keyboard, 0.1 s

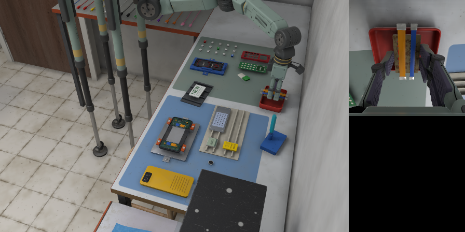R 397 871 1063, 1 100 0, -40 0 -92, 45. Base. Camera 926, -1 69 73, 100 1 0

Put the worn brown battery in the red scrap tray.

> d2 f2 w1 q1 x10
